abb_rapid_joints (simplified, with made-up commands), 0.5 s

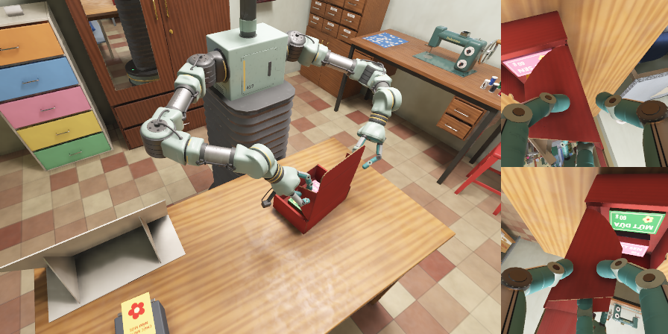R joints 85 49 -92 98 -92 52 55, 572 -139 202, 27 62 -74, -90 44 4, 30, tips 0 -23 147, 19 13 146, -20 12 147. L joints 69 46 -66 100 -110 70 56, 570 126 201, 28 -61 -74, 89 45 -4, 32, tips 0 23 147, 19 -16 147, -21 -11 147. Torso joints 383. Base. Camera 926 -585 876, -58 39 -71, 55 83 1
T_ROB_R: MoveAbsJ [85.4,49.4,-92.0,98.5,-91.6,52.3,55.2], v10, fine, tool0;
T_ROB_R: g_MoveTo 29.7;
T_ROB_R: Set_thumb [0.0,-22.9,146.7];
T_ROB_R: Set_index [18.9,13.2,146.3];
T_ROB_R: Set_middle [-19.5,11.6,147.0];
T_ROB_L: MoveAbsJ [68.5,46.1,-66.4,99.7,-110.2,69.8,55.6], v10, fine, tool0;
T_ROB_L: g_MoveTo 31.8;
T_ROB_L: Set_thumb [0.0,22.7,146.6];
T_ROB_L: Set_index [19.0,-16.4,147.0];
T_ROB_L: Set_middle [-21.2,-11.3,147.1];
Set_torso [382.5];
Set_base [0.0,0.0,0.0];

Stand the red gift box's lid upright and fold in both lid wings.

T_ROB_R: MoveAbsJ [89.5,49.6,-92.8,96.5,-90.1,60.9,13.0], v40, fine, tool0;
T_ROB_R: g_MoveTo 29.9;
T_ROB_R: Set_thumb [0.0,-22.2,145.9];
T_ROB_R: Set_index [19.9,12.2,147.3];
T_ROB_R: Set_middle [-19.3,11.6,147.0];
T_ROB_L: MoveAbsJ [75.7,47.5,-71.7,97.7,-105.9,74.7,14.6], v60, fine, tool0;
T_ROB_L: g_MoveTo 27.8;
T_ROB_L: Set_thumb [0.0,22.1,146.6];
T_ROB_L: Set_index [19.1,-13.8,147.1];
T_ROB_L: Set_middle [-16.6,-8.5,144.5];
Set_base [0.1,0.2,0.0];
